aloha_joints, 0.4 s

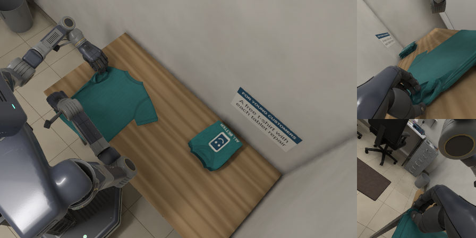R joints -7 30 -75 90 35 -53 -8, 236 227 837, 0 14 -99, 0 99 14, 0, tips 18 49 120, 23 58 126, 5 53 124, -13 49 122, -27 51 109. L joints 47 44 -42 44 87 -98 -103, 492 264 830, 1 -40 -92, -10 91 -40, 26, tips 15 -27 124, 21 -67 126, 4 -67 126, -13 -68 122, -28 -70 109. Torso joints 613. Base. Camera 100 -472 2163, 34 20 -92, 69 -71 10
[0.816, 0.772, -0.738, 0.760, 1.515, -1.704, -1.805, 0.27, 0.015, -0.027, 0.124, 0.021, -0.067, 0.126, 0.004, -0.067, 0.126, -0.013, -0.068, 0.122, -0.028, -0.070, 0.109, -0.131, 0.532, -1.305, 1.565, 0.608, -0.920, -0.133, 0.00, 0.018, 0.049, 0.120, 0.023, 0.058, 0.126, 0.005, 0.053, 0.124, -0.013, 0.049, 0.122, -0.027, 0.051, 0.109, 0.613, 0.000, 0.000, 0.000]

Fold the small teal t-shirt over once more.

[0.803, 0.776, -0.731, 0.728, 1.528, -1.707, -1.829, 0.27, 0.015, -0.026, 0.124, 0.021, -0.067, 0.126, 0.004, -0.067, 0.125, -0.013, -0.069, 0.122, -0.028, -0.070, 0.109, -0.131, 0.532, -1.305, 1.565, 0.609, -0.920, -0.133, 0.00, 0.020, 0.075, 0.104, 0.019, 0.034, 0.115, 0.005, 0.044, 0.120, -0.012, 0.050, 0.121, -0.027, 0.051, 0.109, 0.613, 0.000, 0.000, 0.000]
